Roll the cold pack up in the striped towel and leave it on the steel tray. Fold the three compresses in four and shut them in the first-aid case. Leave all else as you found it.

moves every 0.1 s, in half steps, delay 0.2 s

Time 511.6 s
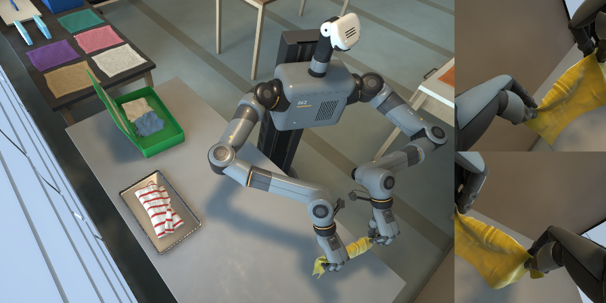C552 R593736322504600491540490409000t515541624i524550625m506552626r487548621e503699395 L635734338503600491468509594000t516462624i524449625m506448625r487453621e696699424

R523490504497512501500 L531488486497514498500
R524488507497512501500 L532488484498514499500
R522488506497514498500 L532488484497514501500
R523490504497514498500 L531490486496514500500
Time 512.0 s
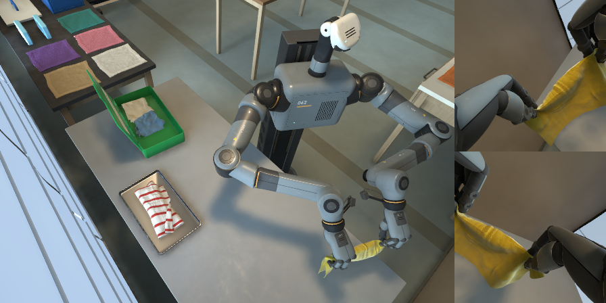C552 R599733323503599489530488405000t515541624i524550625m506552626r487548621e508700392 L643731334502599488480512597000t516461624i524449625m506449625r487453621e700697428

R521490503498512499500 L529490487496512500500
R519490504498510499500 L523490488497510501500
R512494503498508499500 L516494493498508499500
R508498502 L509496496
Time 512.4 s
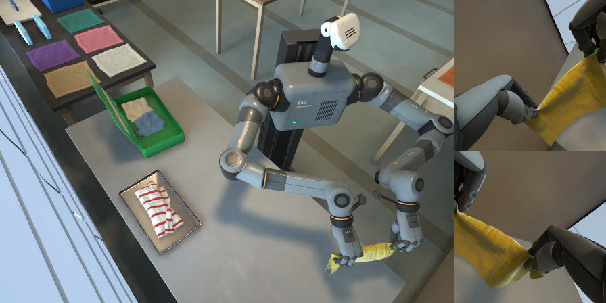C552 R603731324503599487522486403000t515541624i524550625m506552626r487548621e513701390 L648729332501599486487514598000t516461624i524449625m506449625r487453621e704695432

L504498498500502500500
hold
hold
hold
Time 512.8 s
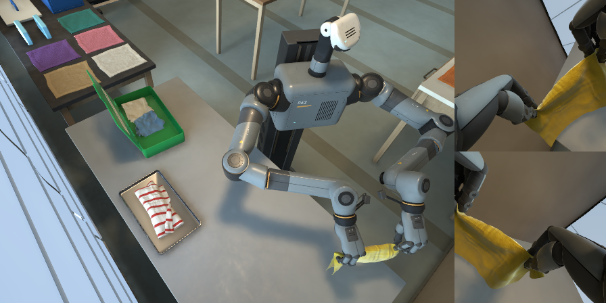C552 R604731324503599486520486403000t515541624i524550625m506552626r487548621e514701390 L649729331501599486490514598000t516461624i524449625m506449625r487453621e704695432

B499500497
B497500490
B494500480
R496498502 L497498501 B491500469
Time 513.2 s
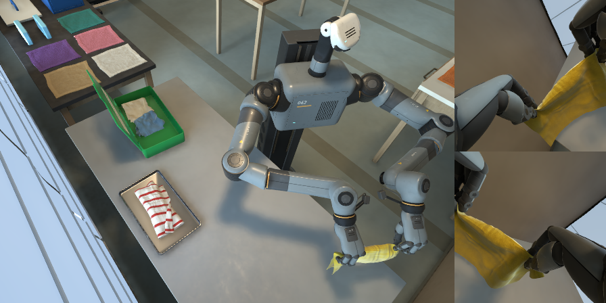C552 R601731324503599486519486403000t515541624i524550625m506552626r487548621e513701391 L647729331501599486491514599000t516461624i524449625m506449625r487453621e703695432

R495498501 L495498501 B489500460
R495498501500502500500 B486501452
L497498501 B484501445
L497498501 B482501439
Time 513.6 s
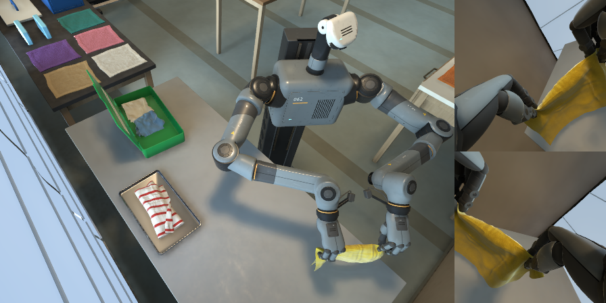C552 R579731329501599486506486401000t515541624i524550625m506552626r487548621e502701405 L625729330499599486504514599000t516461624i524449625m506449625r487453621e696695424

B480501434
R499498502 B478501428
B477502424
B477502420
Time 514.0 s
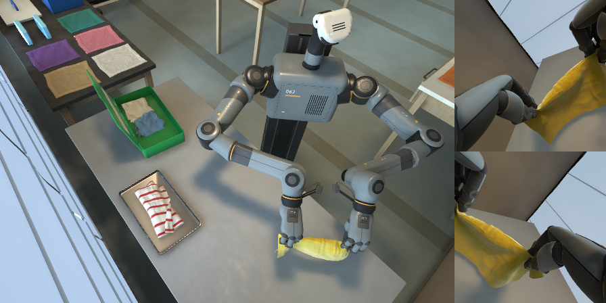C552 R552731341498599486488486402000t515541624i524550625m506552626r487548621e487701432 L597729333496599486521514597000t516461624i524449625m506449625r487453621e681695412

R499500502 L499498502500502500500 B476502419
B476502419
B476502419
B476502421
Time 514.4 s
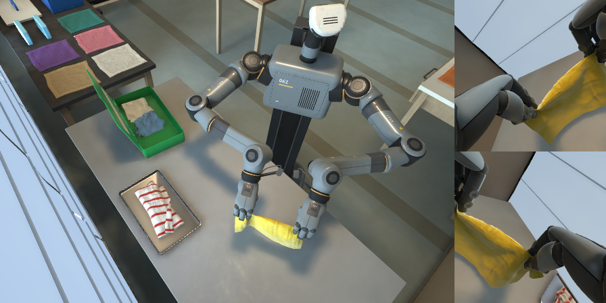C552 R512731368495599487462486409000t515541624i524550625m506552626r487548621e476701469 L553729349493599488547514587000t516461624i524449625m506448625r487453621e659695403

B477502424
B478502428
B479502432
B481502438
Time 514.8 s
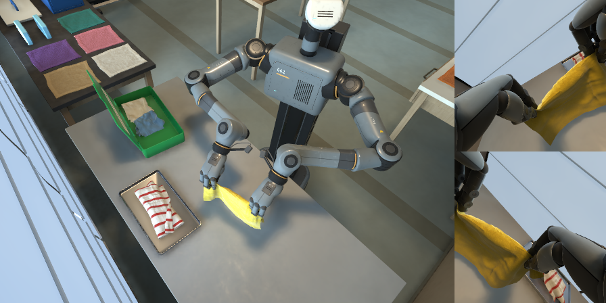C552 R486731399492599489442486420000t515541624i524550625m506552626r487548621e474701506 L522729371490599490566514574000t516461624i524449625m506448625r487453621e637695398

B483501445
B486501453
R502500497 L502502497 B488501460
L502502497 B490501467
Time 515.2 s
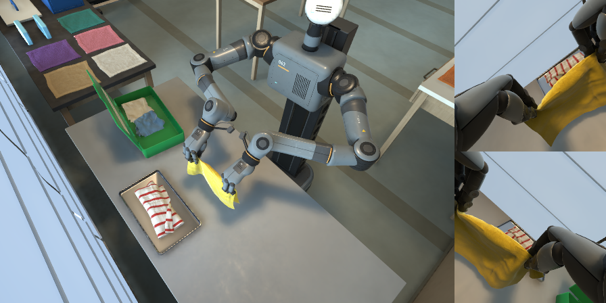C552 R474731421490599490431486429000t515541624i524550625m506552626r487548621e478701533 L505729388489599491576514563000t516461624i524449625m506448625r487453621e620695399

B493501476
L503500499 B496501486
R502500497 L504500498500498500500
hold
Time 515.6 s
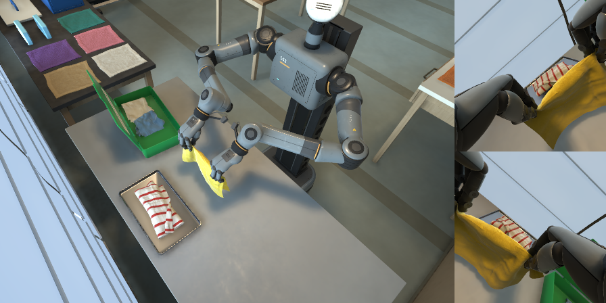C552 R469731433490599491426486435000t515541624i524550625m506552626r487548621e482701544 L498729398488599492581514557000t516461624i524449625m506448625r487453621e613695400

hold
hold
hold
B500500500
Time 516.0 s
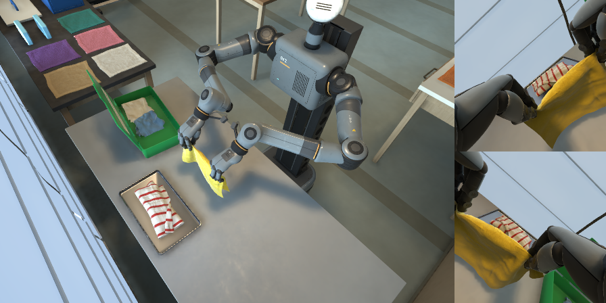C552 R469731433490599491426486434000t515541624i524550625m506552626r487548621e482701544 L498729397488599492580514558000t516461624i524449625m506448625r487453621e613695400

hold
hold
hold
hold
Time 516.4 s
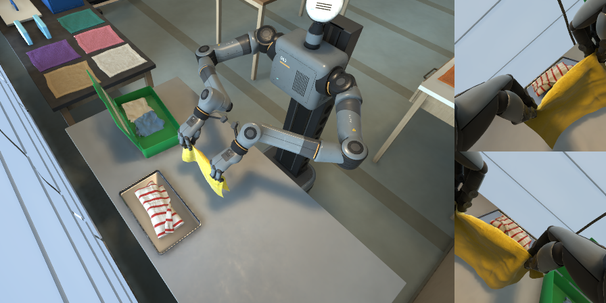C552 R470731433490599491426486434000t515541624i524550625m506552626r487548621e482701544 L498729397488599492580514558000t516461624i524449625m506448625r487453621e613695400

hold
R498500499 L498500499
hold
R496502495499500502500 L496502495499500502500
R492504493 L492504493
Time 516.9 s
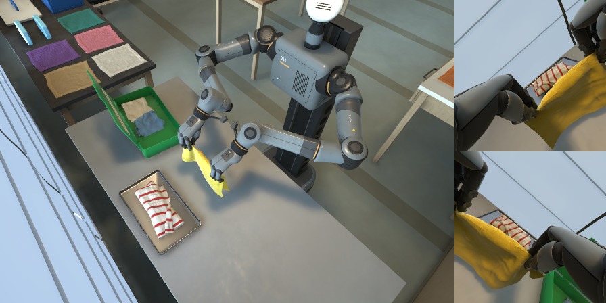C552 R469731433490599491426486434000t515541624i524550625m506552626r487548621e482701544 L498729397488599492580514558000t516461624i524449625m506448625r487453621e613695400

R489506491498500503500 L489506491498500503500
R485508489496500502500 L484506491
R484510488495500504500 L484508488496500502500
R481512489495500504500 L483510485495500504500
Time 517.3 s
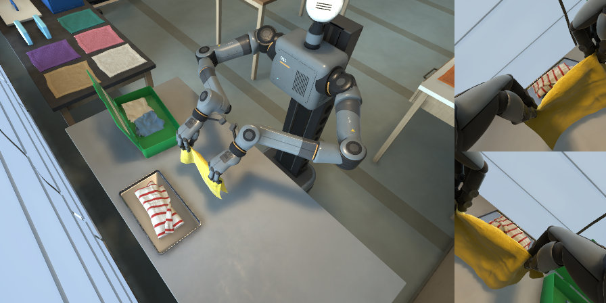C552 R467732431488599489426484435000t515541624i524550625m506552626r487548621e482702543 L496730395486599491580516558000t516461624i524449625m506448625r487453621e612696400

R480518486495500504500 L481514484496500507500
R481522484494500506500 L480516486496502507500
R483528485493500508500 L481520484494500506500
R484530488493500508500 L484522488493500508500
